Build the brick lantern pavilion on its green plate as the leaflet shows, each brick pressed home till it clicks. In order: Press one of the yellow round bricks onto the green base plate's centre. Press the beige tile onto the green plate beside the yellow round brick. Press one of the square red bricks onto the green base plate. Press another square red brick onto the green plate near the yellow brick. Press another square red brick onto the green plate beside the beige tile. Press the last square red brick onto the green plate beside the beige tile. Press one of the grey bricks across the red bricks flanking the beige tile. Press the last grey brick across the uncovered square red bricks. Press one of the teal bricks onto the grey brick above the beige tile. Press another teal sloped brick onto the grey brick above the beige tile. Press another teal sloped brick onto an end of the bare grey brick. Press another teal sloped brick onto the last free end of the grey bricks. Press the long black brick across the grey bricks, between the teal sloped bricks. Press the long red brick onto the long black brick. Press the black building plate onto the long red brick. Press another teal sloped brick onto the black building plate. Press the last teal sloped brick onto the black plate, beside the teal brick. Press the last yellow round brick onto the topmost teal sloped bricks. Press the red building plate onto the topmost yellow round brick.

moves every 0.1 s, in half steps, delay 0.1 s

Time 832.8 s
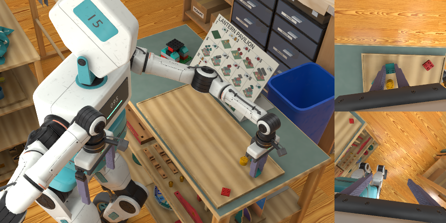C544 R460774450500600500458500409128e411736400 L596843517500600500424500435030e544774571

L490408524e508462539
L482408542500498500500e508468560
L473424566e504474585
L465442584
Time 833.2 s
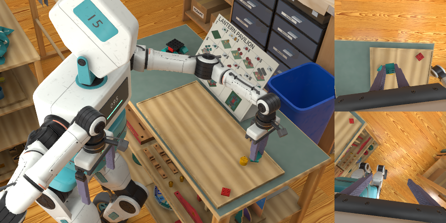C544 R460774450500600500458500409128e411736400 L594823523501600500425501434030e547766579

L460462596502498503500
L458478600
L457492603
L458498604499498503500
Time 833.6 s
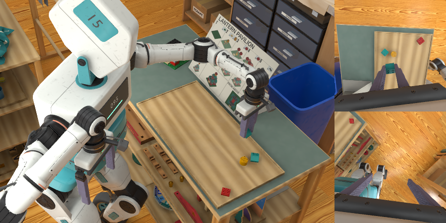C544 R460774450500600500458500409128e411736400 L585815544501600500426501433030e544764602

L457500603
L457500603501498502500
L457502603502498503500
L458502604502498503500
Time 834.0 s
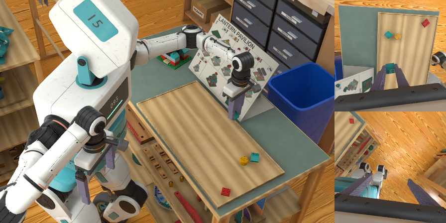C544 R460774450500600500458500409128e411736400 L576815567501600500427501432030e535765624

L456502605501498502500
L457500603
L459500602501498502500
L459500602
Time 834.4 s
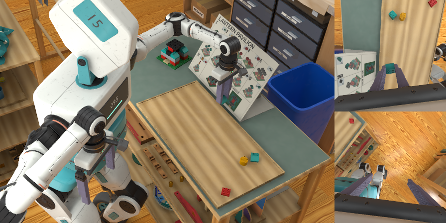C544 R460774450500600500458500409128e411736400 L566815589501600500427500431030e519763643

L457500603501498502500
L457500603
L457500603500498500500e407480539
L459500602500498500500e408482529
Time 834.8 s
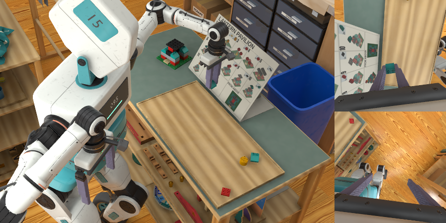C544 R460774450500600500458500409128e411736400 L557815612500600500428500430030e499757655

L459500602e415482520
L459500602501498502500
L459498602
L457500603503498501500
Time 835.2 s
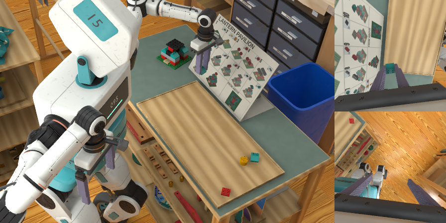C544 R460774450500600500458500409128e411736400 L548815635500600499429499429030e479753660

L457500603
L459500602502498499500
L459500602500498500500
L459500602501498502500e461502497
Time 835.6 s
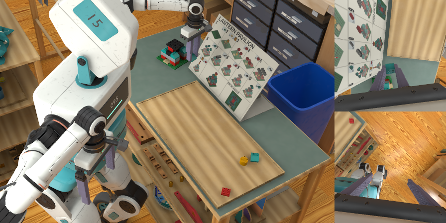C544 R460774450500600500458500409128e411736400 L538815657500600500430500429030e465750660

L459500602503498501500e466506496
L459504602502498499500
L460508601502498499500
L462512595503498501500
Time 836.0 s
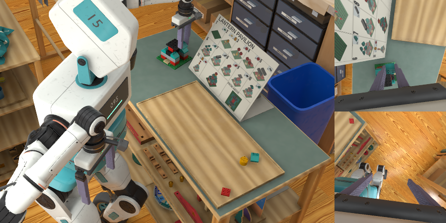C544 R460774450500600500458500409128e411736400 L529816680500600499431500428030e457751660

L468520578503498501500
L477526557
L489522529
L498516508
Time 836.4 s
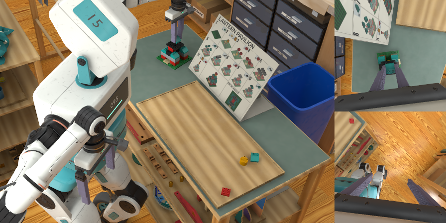C544 R460774450500600500458500409128e411736400 L523820695500600500432500427030e457752660

L500514500
L500512500
L500508500
L500504500
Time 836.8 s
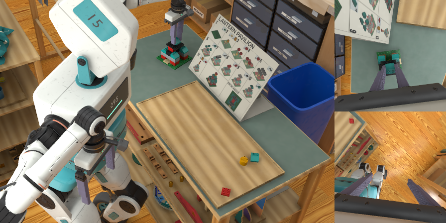C544 R460774450500600500458500409128e411736400 L523823696500600501432500427030e456752660

hold
L502502499
hold
L500500500
hold
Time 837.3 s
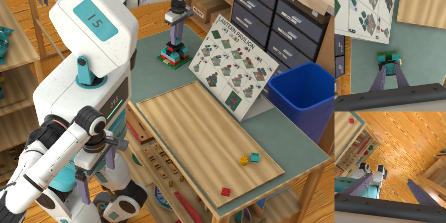C544 R460774450500600500458500409128e411736400 L523824695500600501432500427030e457753660

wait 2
L507502501500502500500
L513504499500504500500
L511508499
L504510500
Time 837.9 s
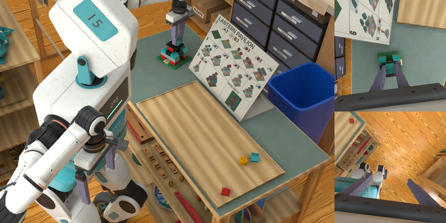C544 R460774450500600500458500409128e411736400 L524824695500600500430500428030e458753660

L500510500
L500510500
hold
L500504500
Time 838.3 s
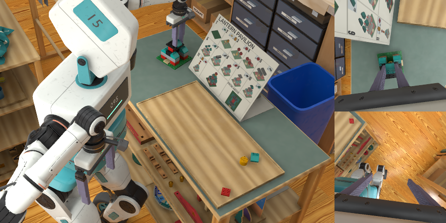C544 R460774450500600500458500409128e411736400 L525826695500600501430500428030e458753660

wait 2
L500512500
L500520500
L500520500
hold
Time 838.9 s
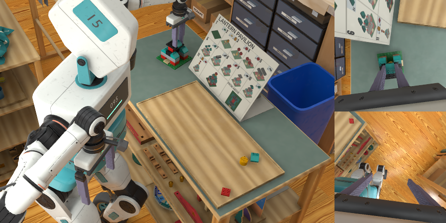C544 R459774450500600500458500409128e411736400 L525827695500600501431501428030e458754660

L500508500
L500502500
L500500500
hold
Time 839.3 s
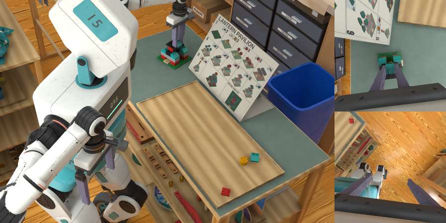C544 R460774450500600500458500409128e411736400 L525827695500600501430500428030e459753660

hold
L500500500500500500510
L500500500500500500509
hold
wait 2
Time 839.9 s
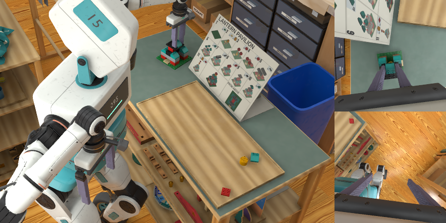C544 R460774450500600500458500409128e411736400 L525827695500600501430500428040e458753660

hold
L500494500
L500486500
L504472491500496500500
L510454473498488501500
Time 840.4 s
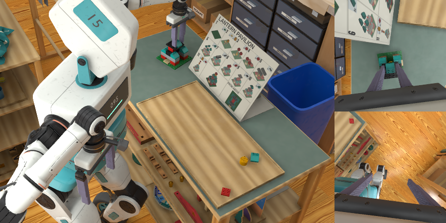C544 R460774450500600500458500409128e411736400 L525825695500600501430500428039e458753660

L523452450500478500503
L536468425500470500500
L543484409500466500504e513502502
L544492404498464501500e520504503
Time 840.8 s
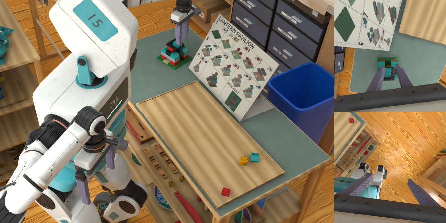C544 R460774450500600500458500409128e411736400 L529816685500600501442501418042e459750660

L544496404497464499500
L544500404497464499500
L545500405498464501504
L544500404498464501500
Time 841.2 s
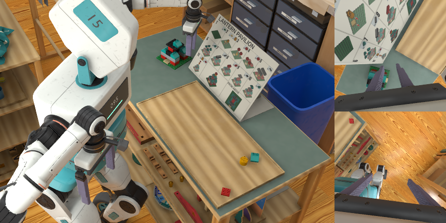C544 R460774450500600500458500409128e411736400 L539815664500600501467501406043e464750660

L544500404499464498500
L544500404499464498500
L544500404498466501503
L545502405498466501500
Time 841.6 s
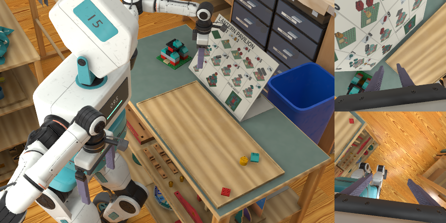C544 R460774450500600500458500409128e411736400 L549815642500600501494501400047e476751660

L545502405499464498500
L544500404499464498500
L544498404497464499503
L545500405498464501500
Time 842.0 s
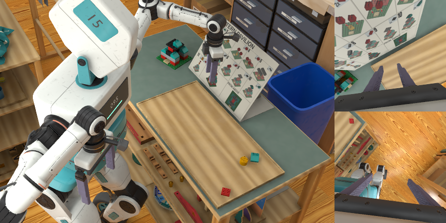C544 R460774450500600500458500409128e411736400 L559815621500600501520501402050e494755657

L545502405500464500500
L544500404499464498500
L544498404499464498500e581520445
L545500405499464498500e576514439
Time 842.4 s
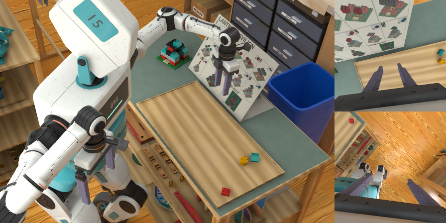C544 R460774450500600500458500409128e411736400 L569815600500600500546500411053e513761647

L545500405499464498503
L545502405500466500500
L544500404499466498500
L544502404499464498500
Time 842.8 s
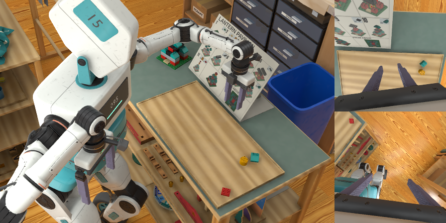C544 R460774450500600500458500409128e411736400 L579815579499600500568501427053e530765632

L545504405499464498500
L545508405499466498500
L544520406499466498500
L543532409499464498500e528502411
